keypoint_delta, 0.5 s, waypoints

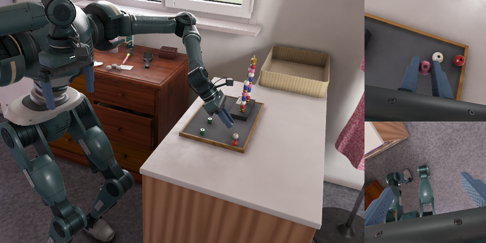R -259 384 734, 0 100 0, -57 0 -82, 110. L 208 627 1037, 62 76 -20, -30 0 -95, 20. Base. Camera 685, 3 52 85, 100 -5 0

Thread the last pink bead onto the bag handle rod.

R500500500 L517400534516500550496500514 B500500500
